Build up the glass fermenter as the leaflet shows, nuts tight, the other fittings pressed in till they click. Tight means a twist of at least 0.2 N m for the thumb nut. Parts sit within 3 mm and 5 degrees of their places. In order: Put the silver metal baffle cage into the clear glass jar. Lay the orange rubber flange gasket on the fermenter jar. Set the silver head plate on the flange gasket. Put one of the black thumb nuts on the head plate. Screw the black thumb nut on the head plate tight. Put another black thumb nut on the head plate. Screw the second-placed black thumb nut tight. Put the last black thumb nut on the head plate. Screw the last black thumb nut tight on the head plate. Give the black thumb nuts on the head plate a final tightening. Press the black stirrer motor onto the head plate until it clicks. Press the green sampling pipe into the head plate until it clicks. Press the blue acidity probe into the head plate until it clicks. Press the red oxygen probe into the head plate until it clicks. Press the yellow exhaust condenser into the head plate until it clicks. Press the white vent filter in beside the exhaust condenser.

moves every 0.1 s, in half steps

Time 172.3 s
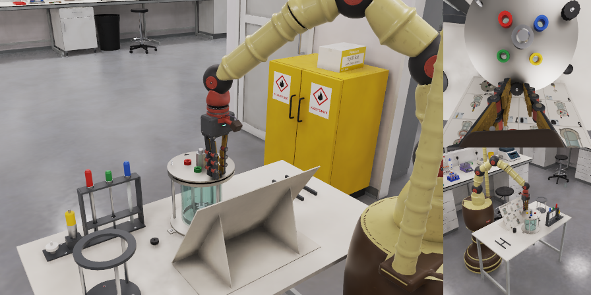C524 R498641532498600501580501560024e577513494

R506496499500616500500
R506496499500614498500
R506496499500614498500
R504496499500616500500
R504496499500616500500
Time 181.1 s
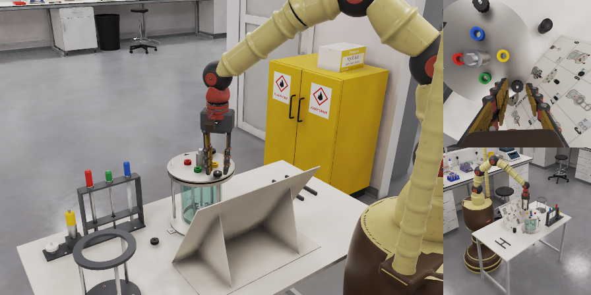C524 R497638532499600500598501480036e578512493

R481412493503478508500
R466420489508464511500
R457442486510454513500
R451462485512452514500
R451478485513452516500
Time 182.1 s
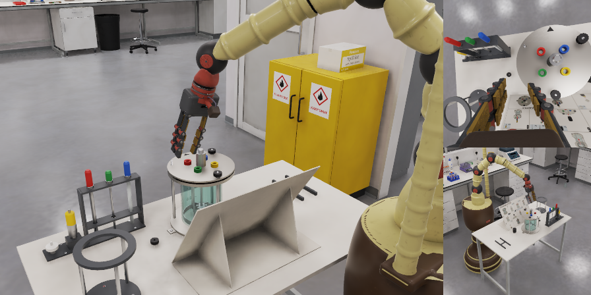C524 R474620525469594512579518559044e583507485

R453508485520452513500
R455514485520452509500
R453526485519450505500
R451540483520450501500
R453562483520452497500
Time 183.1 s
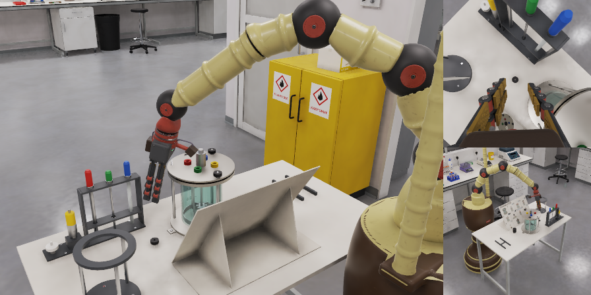C524 R451654519479598506514497599044e555529489

R495606495490486461500
R499604496491490467500
R501594496495494481500
R504578497499498492500
R504544497
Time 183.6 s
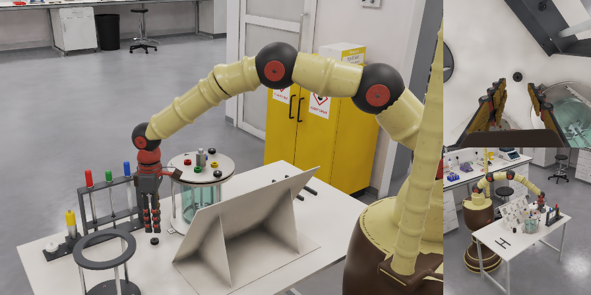C524 R450679518501600500507500600044e537554493

R504514499
hold
hold
hold
hold
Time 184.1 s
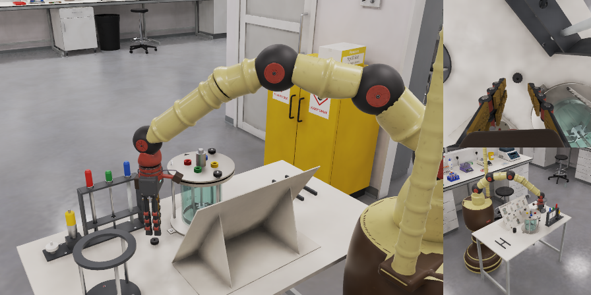C524 R450680518500600500508500600044e536555494

hold
R502496498
hold
hold
hold
R496524503
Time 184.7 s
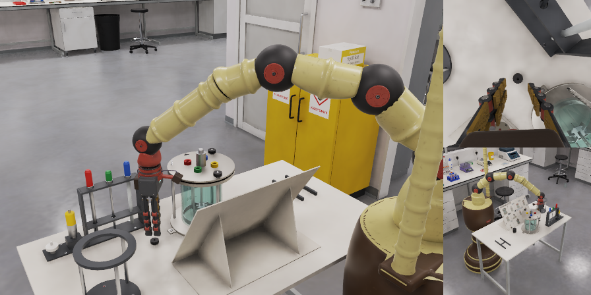C524 R450680518500600500508500600044e536555493

R493554505
R497564505
R500546502
R502520500
hold
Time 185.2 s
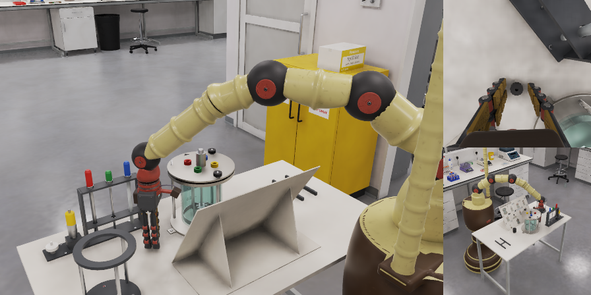C524 R448693519500600500508500600044e532564495

hold
R504496499
hold
hold
R504496499498500500460
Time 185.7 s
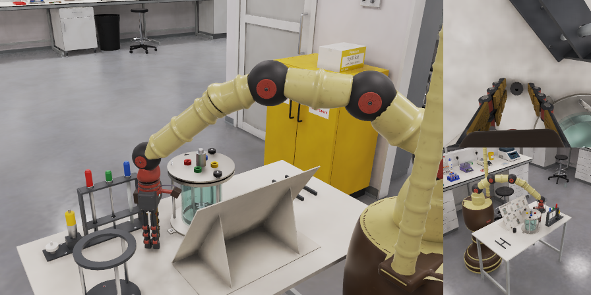C524 R448693519500600500508500600044e532564495

R504496499498500500460
R504496499500500500460
hold
R502496500500500500460
hold
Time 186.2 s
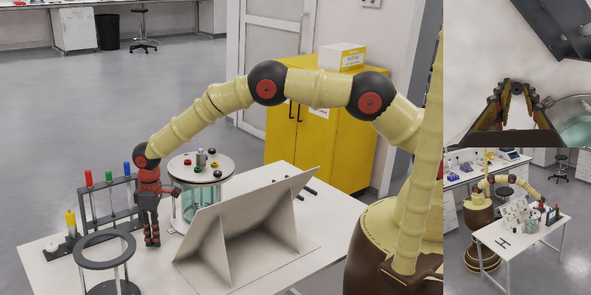C524 R448693519500600500508500600025e532565495

hold
hold
hold
hold
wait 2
R502456500500500502500
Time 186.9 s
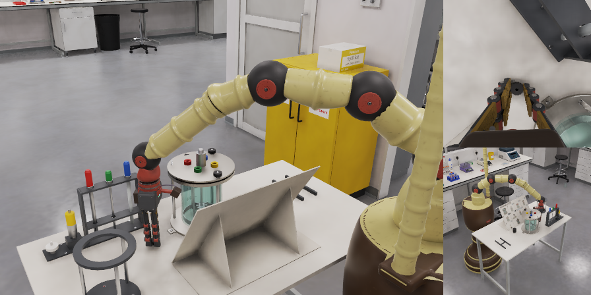C524 R448693519500600500508500600024e532565495

R502418500503498506500
R500388502504494515500
R505386503508490525500
R501386508512486535500
R502388512516480538500
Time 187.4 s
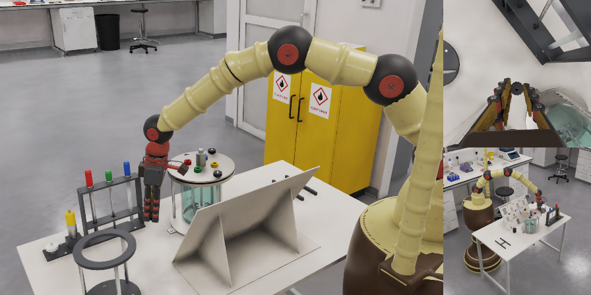C524 R448668520482598505501495600024e545541492

R504392515520472535500
R505394517520466527500
R507404519518462509500
R508416523515458492500
R510432523513456480500
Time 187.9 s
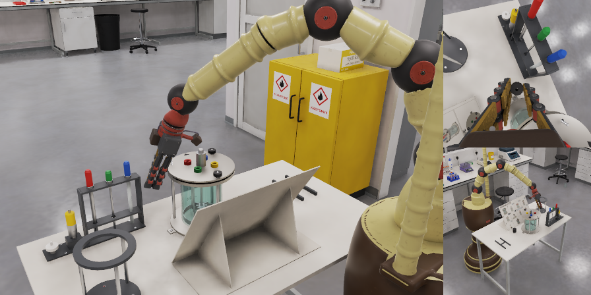C524 R450642525463592512472477593024e561524489

R509444521510454476500
R511454520508454476500
R512460522506454477500
R514466522507452479500
R514472522505452481500
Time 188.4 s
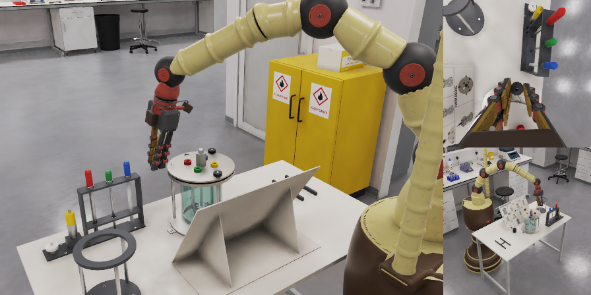C524 R452631530479598507432480570024e559524493

R512478522505452483500
R512480522504450485500
R512484522502450488500
R514486522500450488500
R514488522500450488500
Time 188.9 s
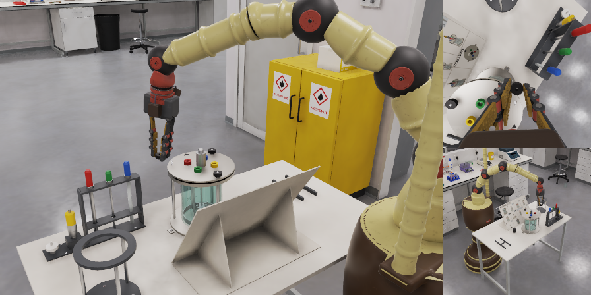C524 R454627536489599504408489536024e555528497

R512486522500448490500
R512488522501448492500
R512486522499450492500
R514488522499450492500
R514490524499448494500
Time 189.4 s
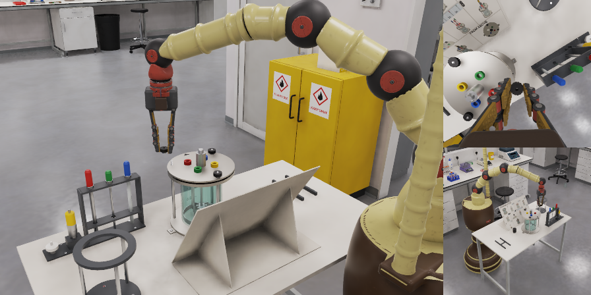C524 R457625542498600501400498490024e553531501

R514492524497448496500
R512492522498448498500
R512496522500448500500
R512500522500450500500
R511510520500454500500
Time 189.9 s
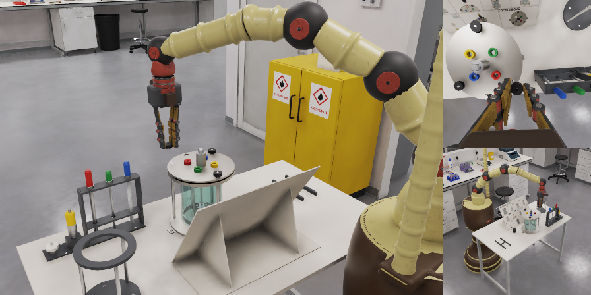C524 R459624549500600500419500442024e552533505

R511518517500462500500
R507514509500478502500
R505502503500492502500
hold
hold
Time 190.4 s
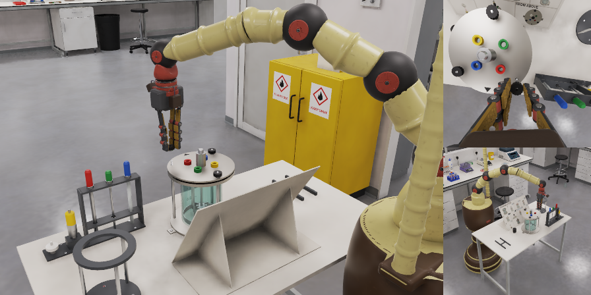C524 R460627552500600500431500428024e552534506

hold
hold
R504498499
R504502497
R506506497
R506508497
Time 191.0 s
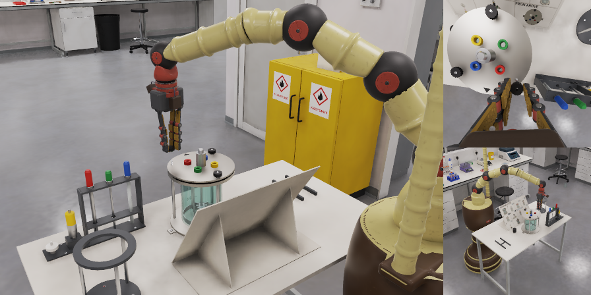C524 R460628551500600500431500428024e552534506

R504508499
R504508499
R504508499
R504506499
R504506499
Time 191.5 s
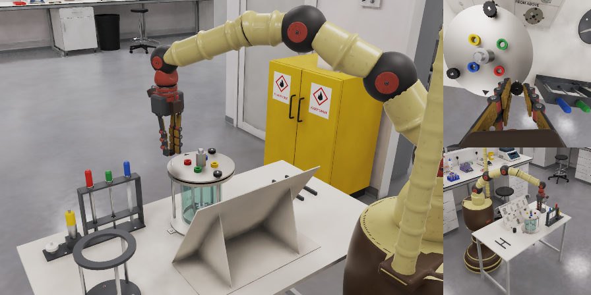C524 R460632552500600500431500428024e552535506

R506508499
R506508497
R504506497
R504506499
R504508499
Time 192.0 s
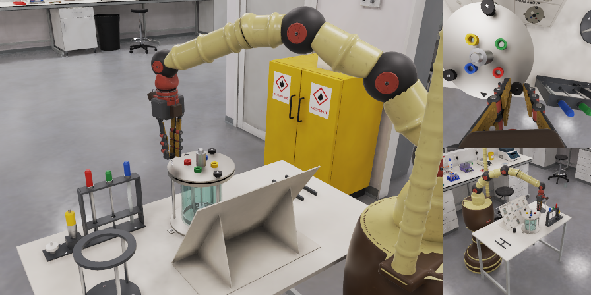C524 R461634551500600500431500428024e551535506

R504508499
R504508499
R504508499
R504508499
R502508500
